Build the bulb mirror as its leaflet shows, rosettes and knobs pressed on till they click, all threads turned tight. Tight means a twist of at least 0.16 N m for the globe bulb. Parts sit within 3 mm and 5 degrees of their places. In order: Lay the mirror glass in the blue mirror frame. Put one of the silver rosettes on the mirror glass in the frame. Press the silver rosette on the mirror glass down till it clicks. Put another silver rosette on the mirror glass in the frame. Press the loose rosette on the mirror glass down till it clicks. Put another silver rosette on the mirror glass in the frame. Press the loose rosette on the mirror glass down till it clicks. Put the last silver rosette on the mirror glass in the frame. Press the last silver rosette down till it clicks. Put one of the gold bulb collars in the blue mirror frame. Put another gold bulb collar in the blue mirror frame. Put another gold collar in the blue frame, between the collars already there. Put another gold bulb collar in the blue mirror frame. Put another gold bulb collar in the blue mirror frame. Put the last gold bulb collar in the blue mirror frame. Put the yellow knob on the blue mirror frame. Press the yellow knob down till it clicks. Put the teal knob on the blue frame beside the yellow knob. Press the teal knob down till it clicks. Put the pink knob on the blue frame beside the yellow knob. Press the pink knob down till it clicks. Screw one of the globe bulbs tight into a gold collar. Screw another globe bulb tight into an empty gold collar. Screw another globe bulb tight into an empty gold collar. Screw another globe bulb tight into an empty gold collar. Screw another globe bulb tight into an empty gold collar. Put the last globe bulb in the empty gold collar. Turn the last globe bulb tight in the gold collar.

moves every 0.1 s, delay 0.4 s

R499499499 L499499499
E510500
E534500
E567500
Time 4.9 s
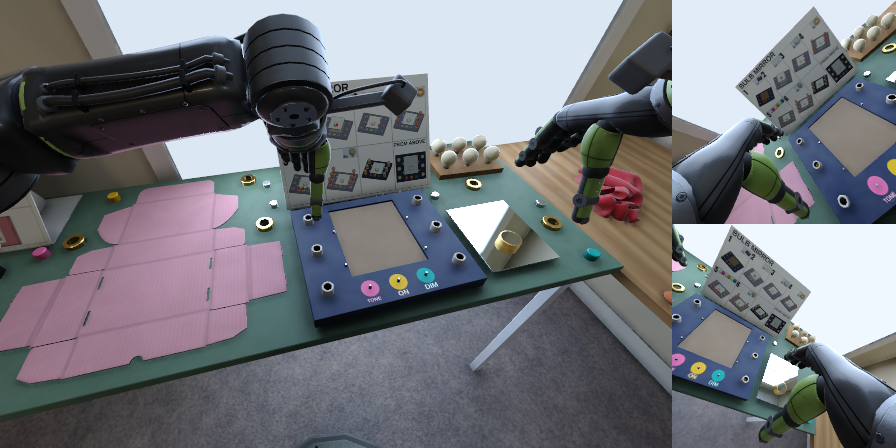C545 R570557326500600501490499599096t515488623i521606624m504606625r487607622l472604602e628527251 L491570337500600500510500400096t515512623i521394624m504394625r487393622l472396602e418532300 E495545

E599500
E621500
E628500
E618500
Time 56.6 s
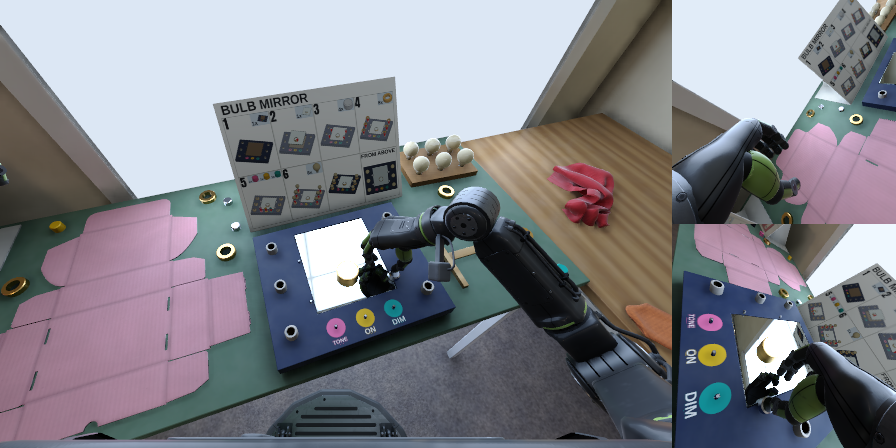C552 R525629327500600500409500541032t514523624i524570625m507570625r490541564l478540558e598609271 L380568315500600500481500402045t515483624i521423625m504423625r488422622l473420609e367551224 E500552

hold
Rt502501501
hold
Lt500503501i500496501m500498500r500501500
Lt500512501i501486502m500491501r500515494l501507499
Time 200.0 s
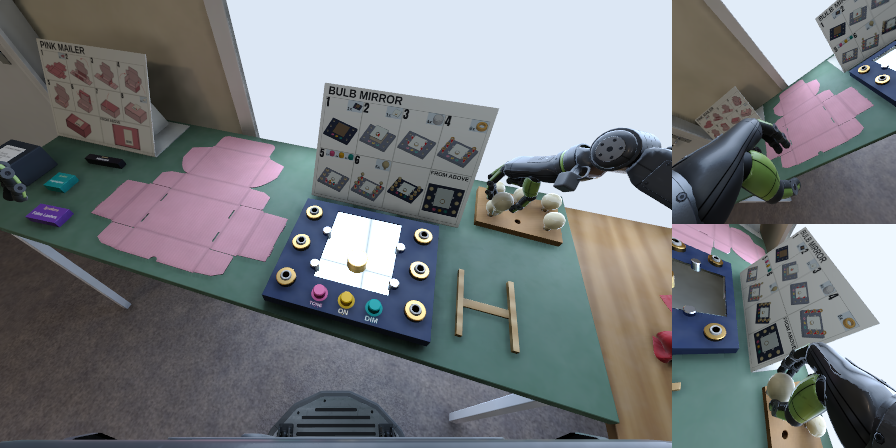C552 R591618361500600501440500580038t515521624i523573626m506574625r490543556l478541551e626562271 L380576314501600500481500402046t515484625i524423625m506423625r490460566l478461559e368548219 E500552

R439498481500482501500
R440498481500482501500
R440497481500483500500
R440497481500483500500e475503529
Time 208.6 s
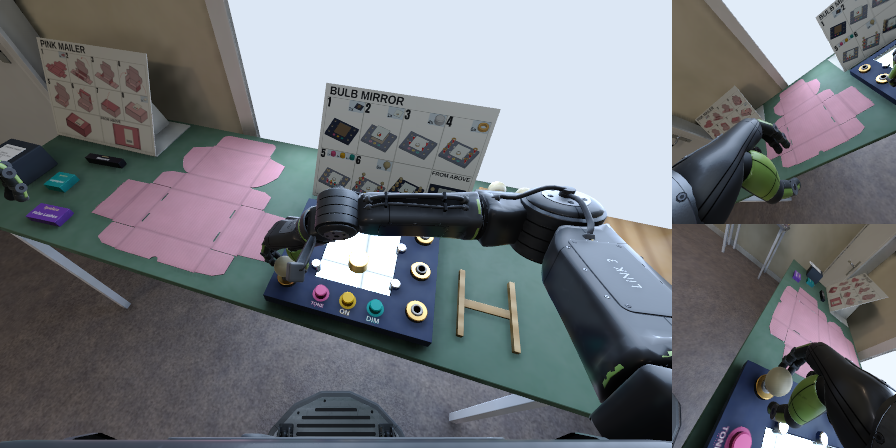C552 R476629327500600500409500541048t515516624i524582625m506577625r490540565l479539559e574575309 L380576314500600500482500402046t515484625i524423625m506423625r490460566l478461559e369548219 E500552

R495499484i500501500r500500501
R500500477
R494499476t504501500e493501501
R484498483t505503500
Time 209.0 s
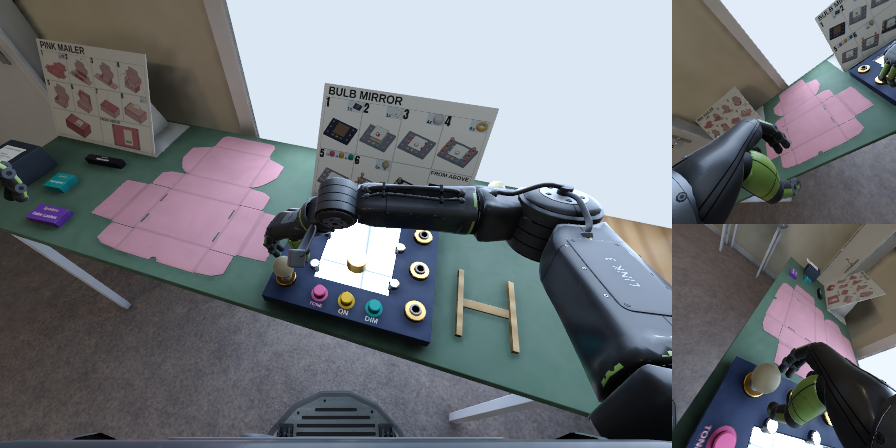C552 R472629332500600500409500541045t515516624i523576625m506577625r490540565l479539559e570575311 L380576314500600500481500402046t515484625i524423625m506423625r490460566l478461559e368548219 E500552

R483498489t505505500
R504499480t504507500
R526499474t502508500
R522499490t499502500
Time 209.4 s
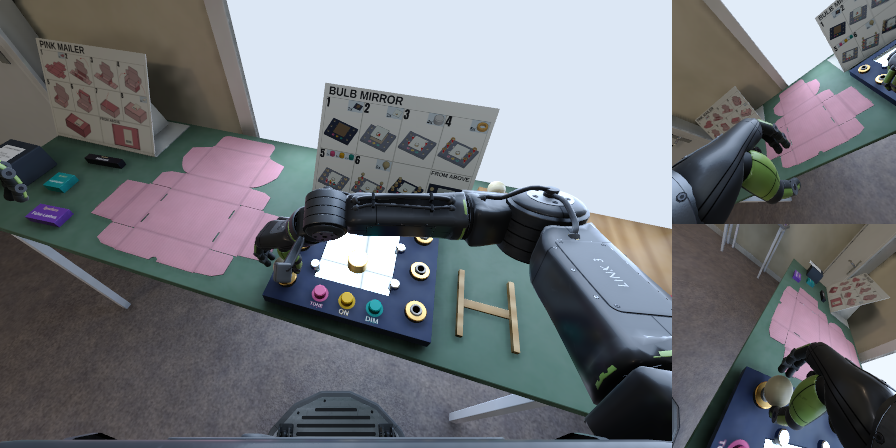C552 R470630325500600500409500541049t512513624i523577625m506578626r490540566l479539559e568576310 L380576314500600500481500402046t515484625i524423625m506423625r490460566l478461559e368548219 E500552

R506499513t498499500l500500501
R502500523
R507500522m499496499
R511500519
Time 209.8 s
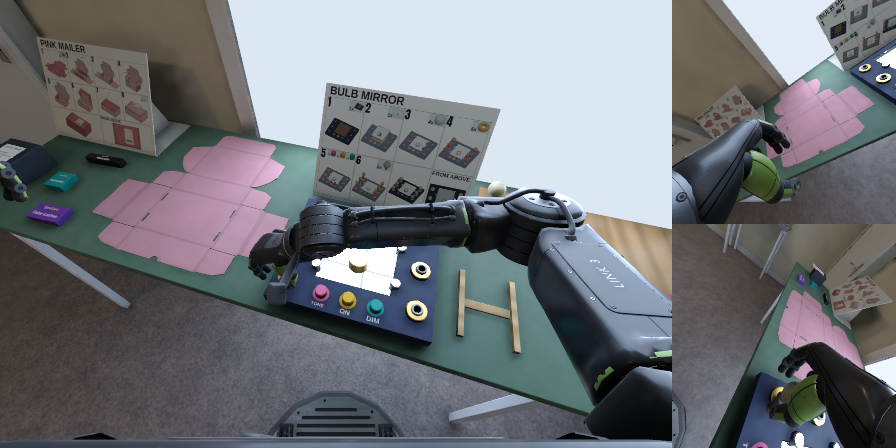C552 R472629317500600500409500541045t517517624i523577625m506578626r490540566l479539559e572578309 L380576314500600500482500402046t515484625i524423625m506423625r490460566l478461559e369548219 E500552

R512499517m499494498
R518499514
R519500511i499495500m500499500
R495500512i499491500m500501501
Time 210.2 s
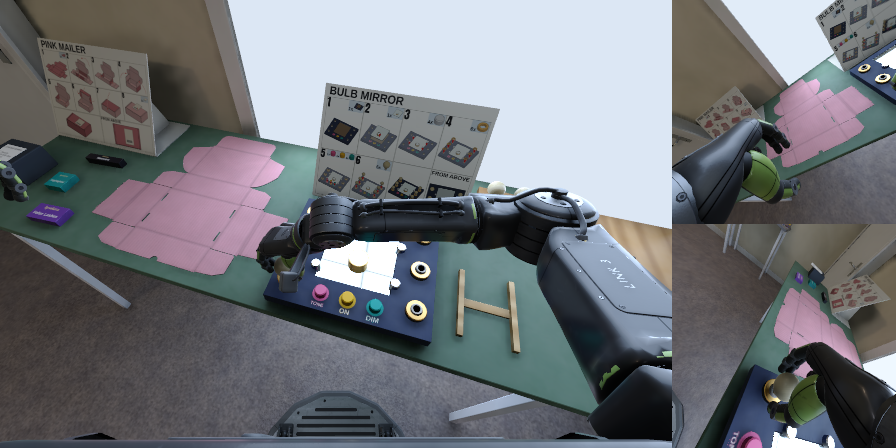C552 R474629323500600500409500541047t516517624i523577625m507581626r490540566l479539560e573576310 L380576314500600500481500402046t515484625i524423625m506423625r490460566l478461559e369548219 E500552

R470499512i500490500m500502501e466497509
R475498499i500496500
R496499485i500501500
R506500479
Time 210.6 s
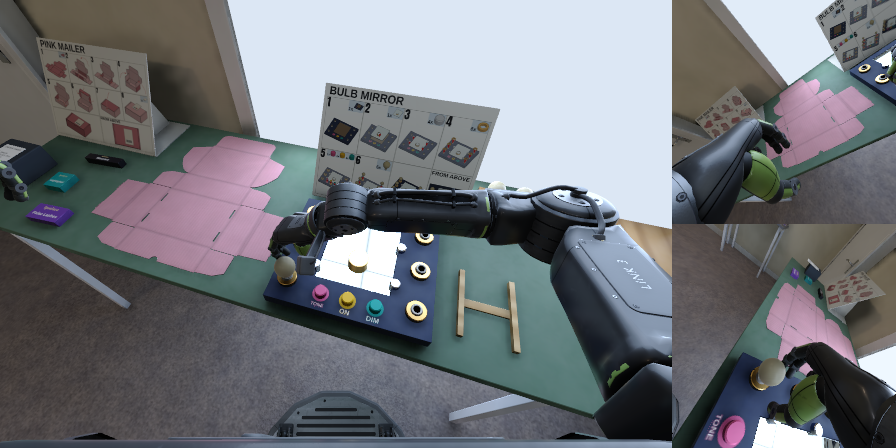C552 R479630330500600500409500542047t515517624i523582626m506576625r490540566l479539560e575575309 L380576314500600500481500402046t515484625i524423625m506423625r490460566l478461559e368548219 E500552

R506499481
R503499488t504501500
Rt501501500
hold
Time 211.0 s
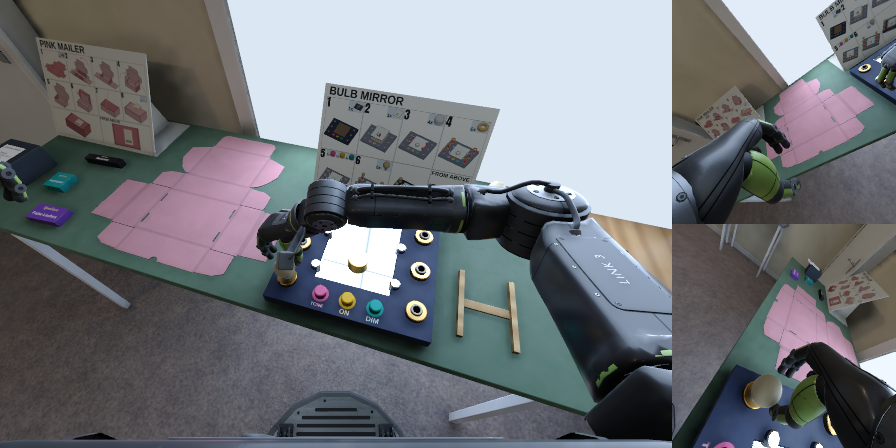C552 R472630330501600500409501541046t512515624i523575626m506577625r490540566l479539560e570575310 L380577314500600500482500402046t515484625i524423625m506423625r490460566l478461559e369548218 E500552

hold
R495499497
R489500493
R483500492
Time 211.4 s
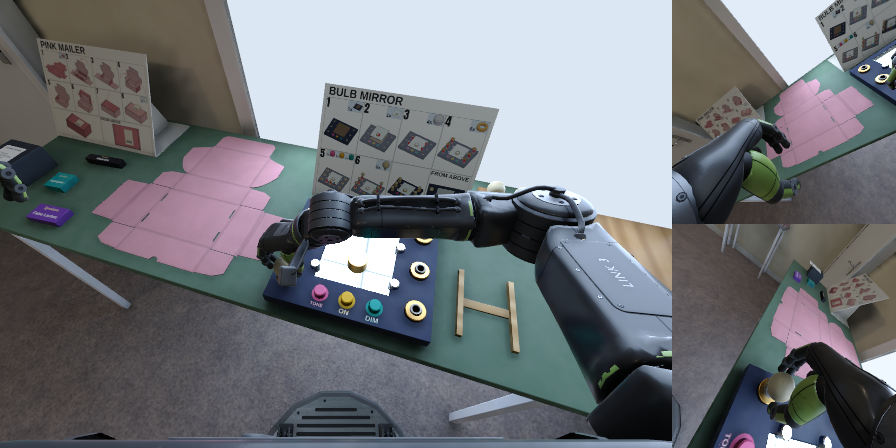C552 R472630325500600500409500541046t516516624i523577626m506577625r490540566l479539560e571576310 L380576314500600500482500402046t515484625i524423625m506423625r490460566l478461559e368548219 E500552

R483499492
R504499481
R527499474t499506500e526501495
R522499490t499502500
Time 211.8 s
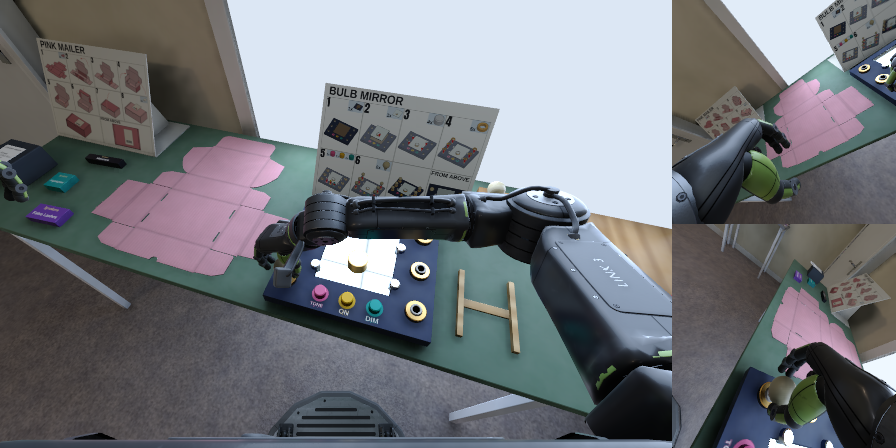C552 R470630324500600500409500541048t515514624i523577626m506577625r490540566l479539560e569577310 L380576314500600500481500402046t515484625i524423625m506423625r490460566l478461559e368548219 E500552

R505499513
R501500522t500499500
R506500522
R511499520m499496499
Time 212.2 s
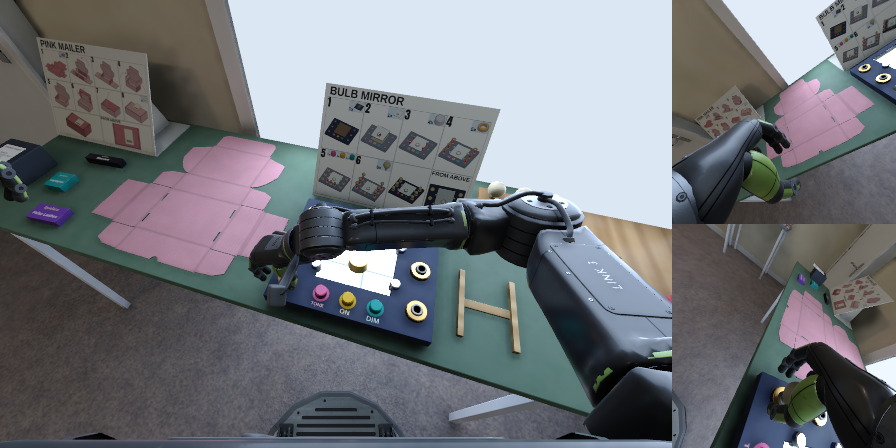C552 R472631316500600500409500541046t515516624i523577626m506577625r490540566l479539560e571578309 L380577314500600500482500402046t515484625i524423625m506423625r490460566l478461559e369548219 E500552

R513499518m499495499
R518499514m500495499
R519499510m500499500
R495500512i499491499m500501500
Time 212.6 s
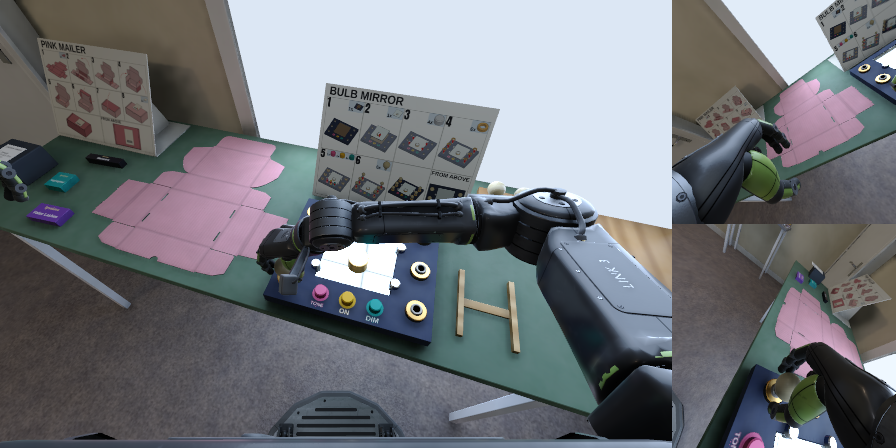C552 R474631324500600500409500541048t515517624i524578626m506581626r490540566l479539560e573576310 L380576314500600500482500402046t515484625i524423625m506423625r490460566l478461559e369548219 E500552

R470500512i500489499
R475499499i500496500e474499506
R494498484i500501500
R500498477
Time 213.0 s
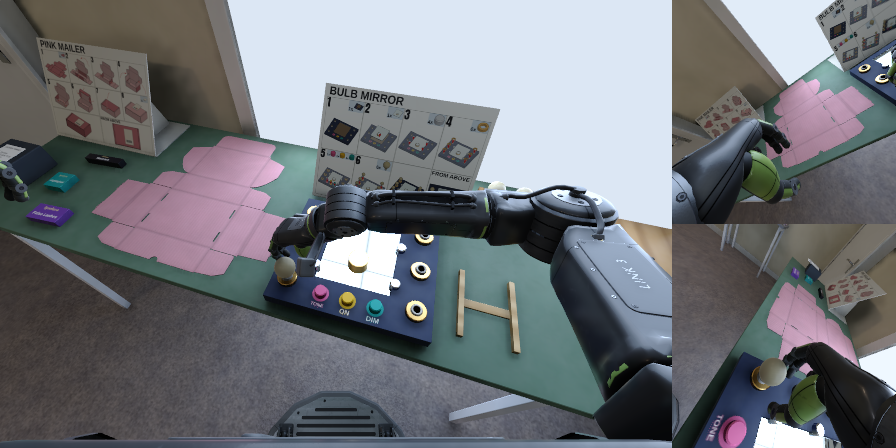C552 R479630329500600500409500541049t515517625i524585626m506576625r490540566l479539560e577575309 L380576314500600500481500402046t515484625i524423625m506423625r490460566l478461559e369548219 E500552

R494499476t505502500i500502500
R485499482t506503500
R483499488t506505500
R503499481t504507499
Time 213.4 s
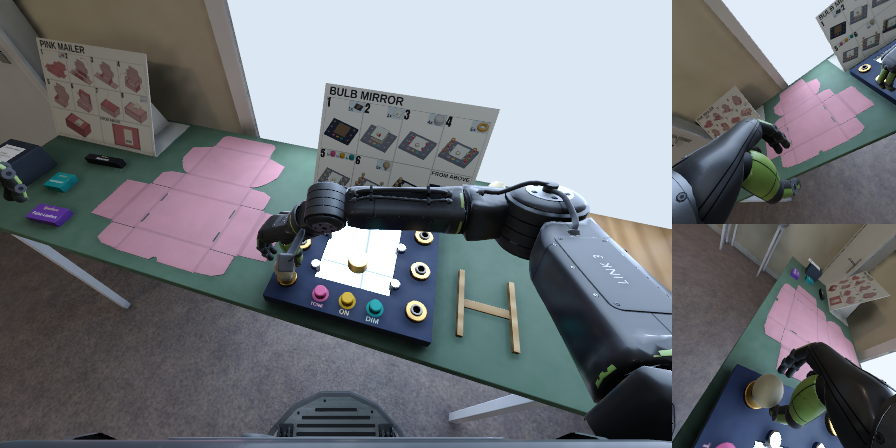C552 R471631329501600500409501541046t511515624i523575625m506577625r490540566l479539560e570575310 L380577314500600500482500402046t515484625i524423625m506423625r490460566l478461559e369548218 E500552

R526499474
R523499490t499501500
R506499512t498498500
R501499522m500499500e497491504
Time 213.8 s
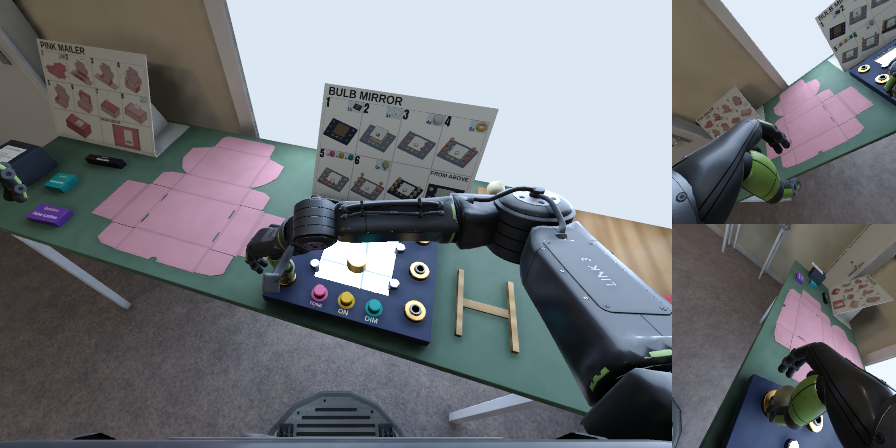C552 R466631322500600500409500541050t516513625i523577625m506577625r490540566l479539560e565577311 L380576314500600500482500402046t515484625i524423625m506423625r490460566l478461559e368548219 E500552

R506499522t498499500m499497500
R504499515
R500499508t499504500i500495500m499498499
R498498501i501500500m500501499
